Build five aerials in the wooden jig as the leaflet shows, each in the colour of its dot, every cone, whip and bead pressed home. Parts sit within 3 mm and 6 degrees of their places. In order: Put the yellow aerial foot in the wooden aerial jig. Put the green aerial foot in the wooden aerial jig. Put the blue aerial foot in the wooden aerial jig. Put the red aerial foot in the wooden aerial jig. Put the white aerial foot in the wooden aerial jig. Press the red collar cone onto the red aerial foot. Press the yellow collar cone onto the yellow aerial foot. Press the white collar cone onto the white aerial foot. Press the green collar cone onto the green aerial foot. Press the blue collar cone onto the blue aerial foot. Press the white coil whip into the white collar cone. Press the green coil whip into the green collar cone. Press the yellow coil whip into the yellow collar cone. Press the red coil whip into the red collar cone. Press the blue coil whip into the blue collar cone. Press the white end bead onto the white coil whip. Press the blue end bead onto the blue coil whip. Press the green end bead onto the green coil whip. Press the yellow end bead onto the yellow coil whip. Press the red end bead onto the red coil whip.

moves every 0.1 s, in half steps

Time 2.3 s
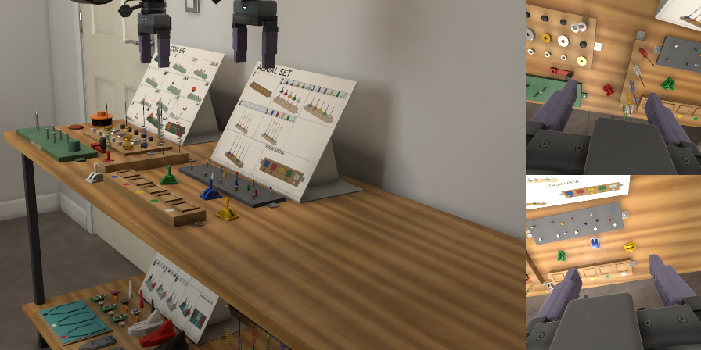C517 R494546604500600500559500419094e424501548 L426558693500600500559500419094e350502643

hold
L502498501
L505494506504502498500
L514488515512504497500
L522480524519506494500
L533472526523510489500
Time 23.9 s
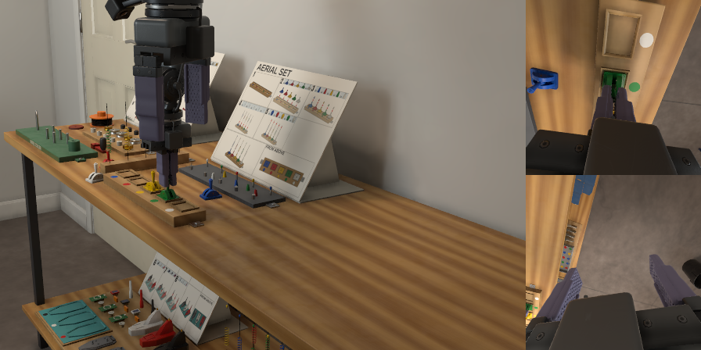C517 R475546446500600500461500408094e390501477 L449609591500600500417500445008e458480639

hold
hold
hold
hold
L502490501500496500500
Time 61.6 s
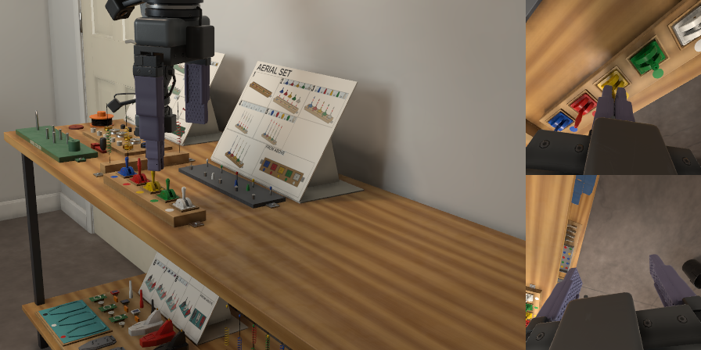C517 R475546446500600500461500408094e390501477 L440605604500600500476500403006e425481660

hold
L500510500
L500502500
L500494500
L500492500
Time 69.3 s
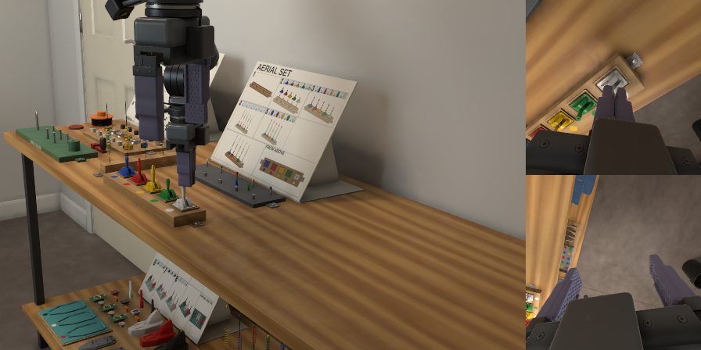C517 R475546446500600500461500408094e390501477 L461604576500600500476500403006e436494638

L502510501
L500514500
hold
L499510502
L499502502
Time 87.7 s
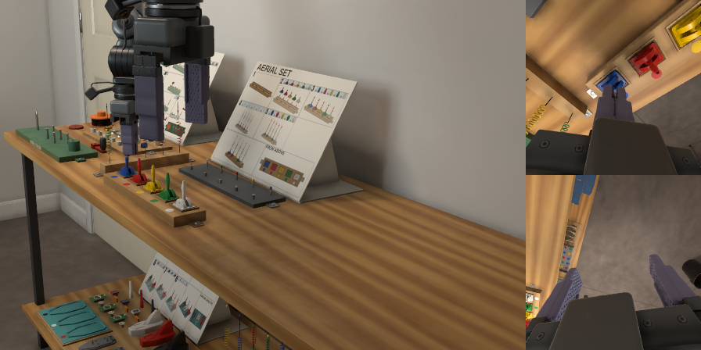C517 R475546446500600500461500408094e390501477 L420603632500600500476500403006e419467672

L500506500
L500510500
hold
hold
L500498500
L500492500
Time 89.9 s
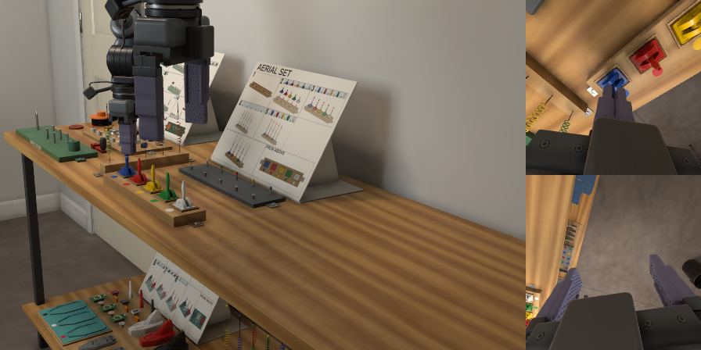C517 R475546446500600500461500408094e390501477 L419604633500600500476500403006e419467673

L501512498
L500510500
L500512500
hold
L500510500
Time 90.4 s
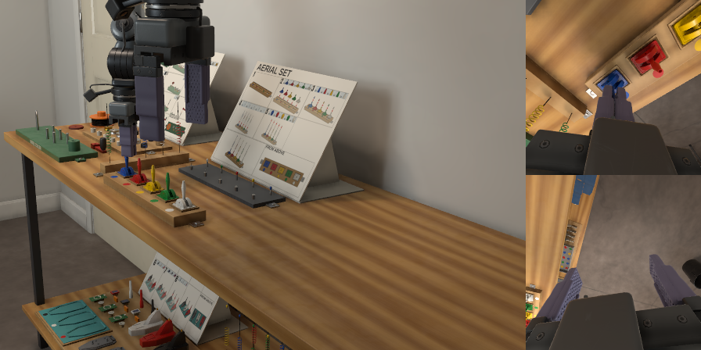C517 R475546446500600500461500408094e390501477 L420605633500600500476500403006e418468672

L500502500
L500494500
L500494500
hold
hold
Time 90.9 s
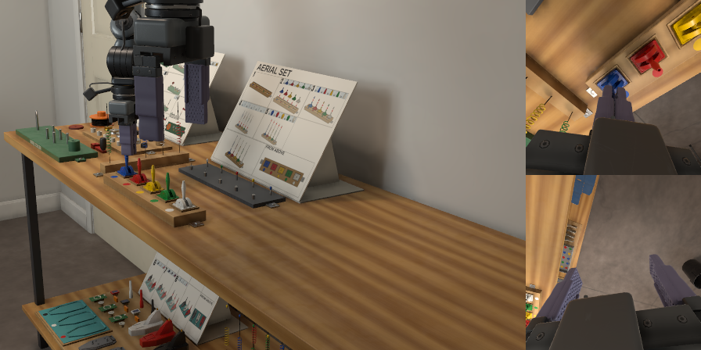C517 R475546446500600500461500408094e390501477 L420604633500600500476500403006e418467672

L500504500
L500508500
hold
hold
hold
L500510500
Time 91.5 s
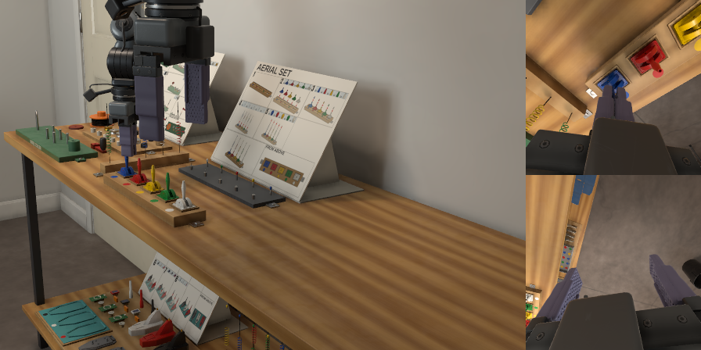C517 R475546446500600500461500408094e390501477 L420604633500600500476500403006e418468672

L500516500
L500516500
L500514500
L500504500
L500494500
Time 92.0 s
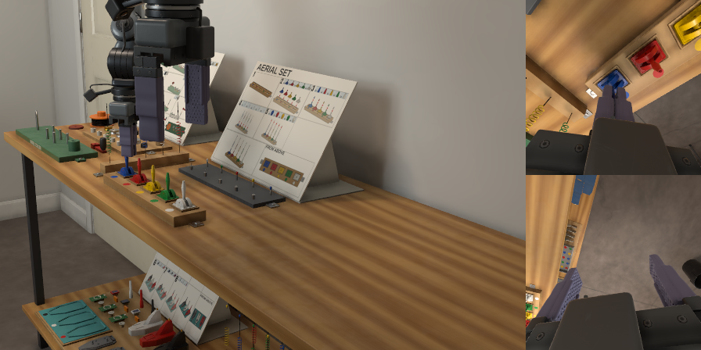C517 R475546446500600500461500408094e390501477 L420605633500600500476500403006e418468672

L500492500
hold
hold
hold
L500504500
L500508500
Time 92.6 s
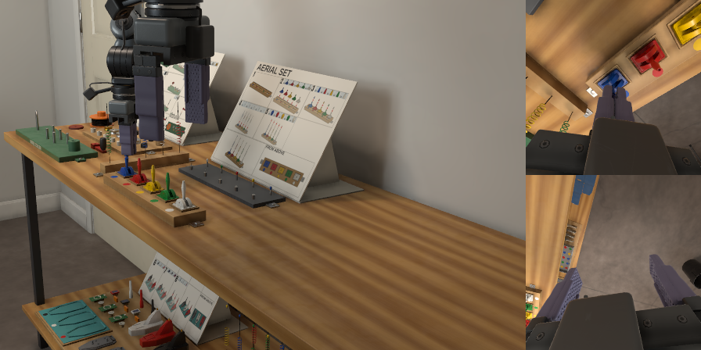C517 R475546446500600500461500408094e390501477 L420604633500600500476500403006e418467672

L500508500
hold
hold
L500496500
L500490500
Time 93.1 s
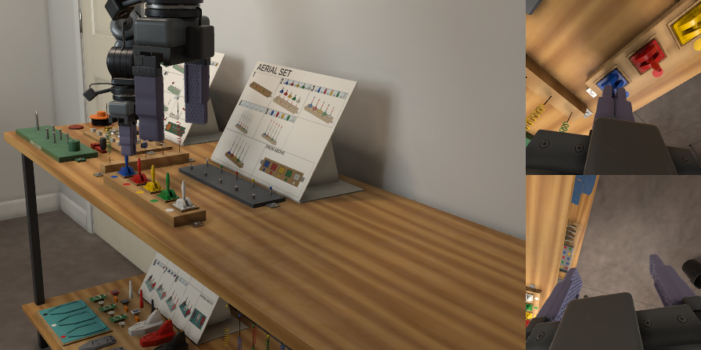C517 R475546446500600500461500408094e390501477 L419604633500600500476500403006e418468672

L500488500
L500488500
L500492500
hold
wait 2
L510500497
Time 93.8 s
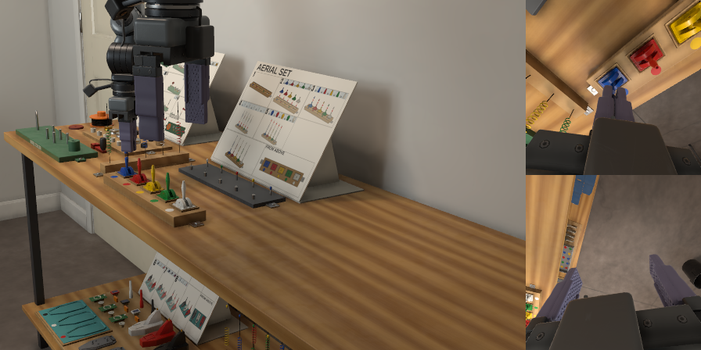C517 R475546446500600500461500408094e390501477 L420602633500600500476500403006e419466673

L518498496
L515498496
hold
hold
L489504502
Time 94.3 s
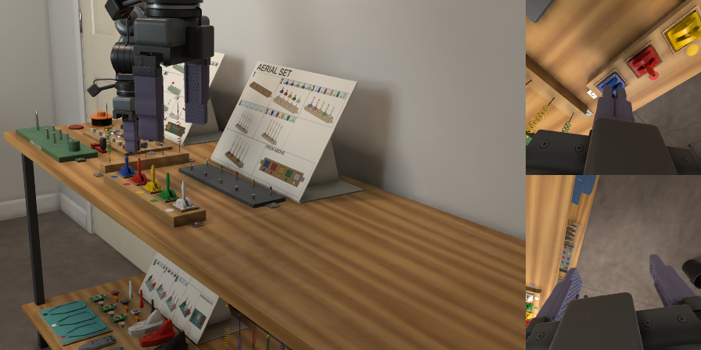C517 R475546446500600500461500408094e390501477 L422601632500600500476500403006e420466673

L482508504
L485510504
L494512501
L500512500
L500510500
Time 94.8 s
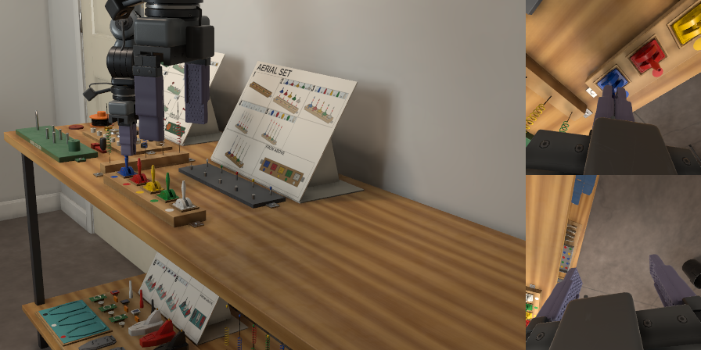C517 R475546446500600500461500408094e390501477 L419604633500600500476500403006e418468672

L500510500
L500512500
L500512500
L500510500
L500502500e507500500
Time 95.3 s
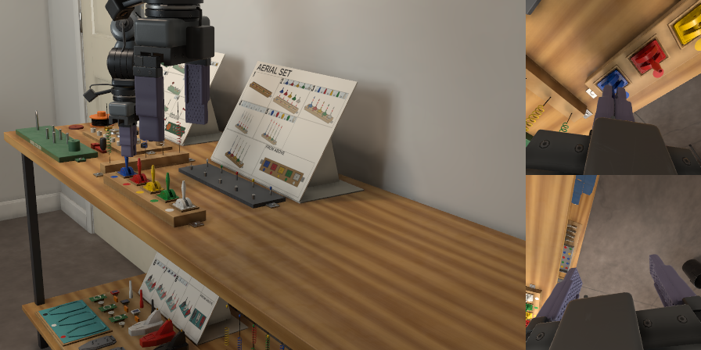C517 R475546446500600500461500408094e390501477 L419605633500600500476500403006e418468672

L500494500
L500494500
hold
hold
L500504500
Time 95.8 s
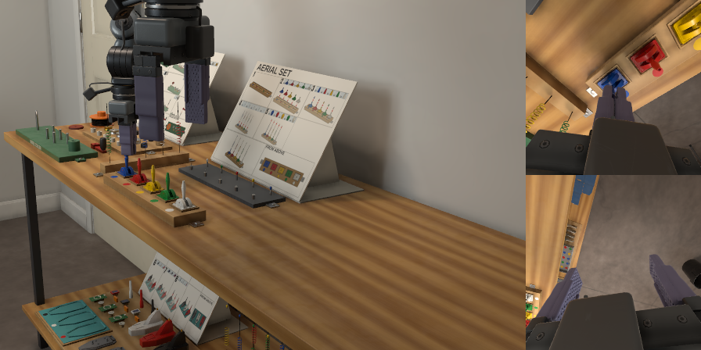C517 R475546446500600500461500408094e390501477 L419604633500600500476500403006e419467672

L500508500
hold
hold
hold
L500510500
L500516500
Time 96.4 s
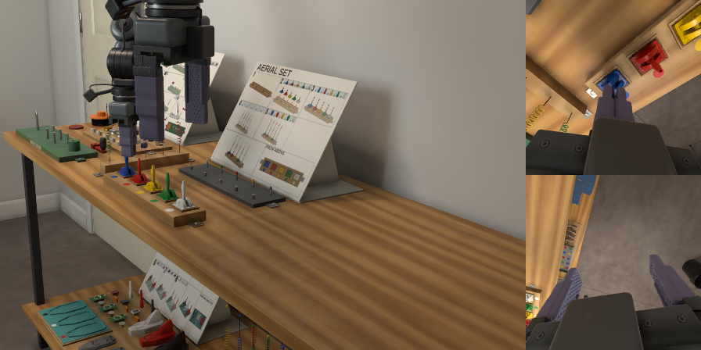C517 R475546446500600500461500408094e390501477 L419605633500600500476500403006e419468672

hold
hold
L500502500
L498492499
L498492499
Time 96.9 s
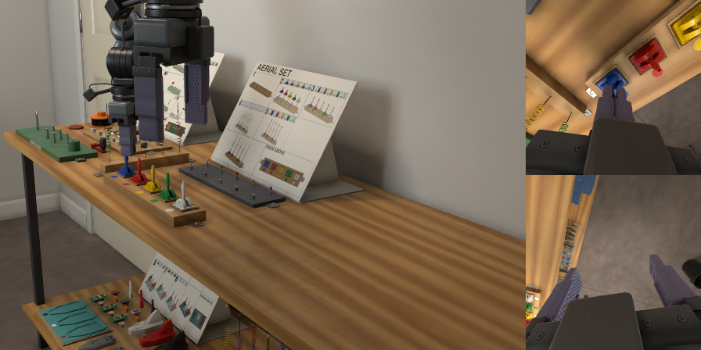C517 R475546446500600500461500408094e390501477 L419604633500600500476500403006e419468672

hold
L500498500
hold
hold
L500506500
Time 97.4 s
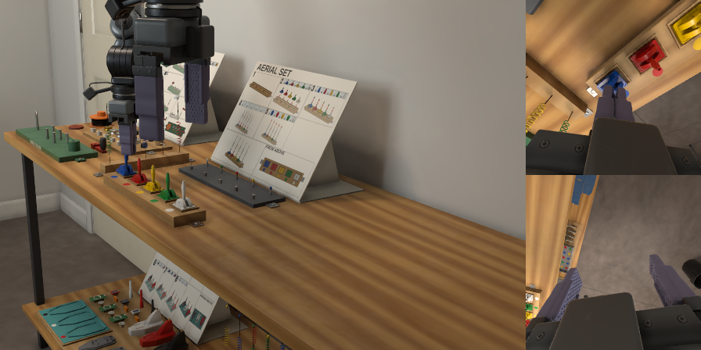C517 R475546446500600500461500408094e390501477 L419604633500600500476500403006e419467673

L500510500
hold
hold
L500496500
L500488500
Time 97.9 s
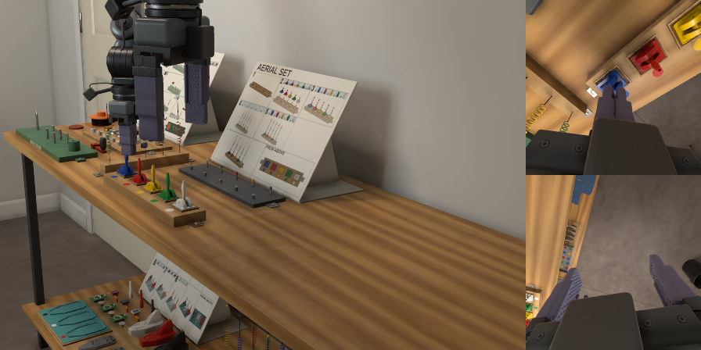C517 R475546446500600500461500408094e390501477 L420603633500600500476500403006e419467672

L500490500
hold
hold
hold
hold
L500500500500500497500
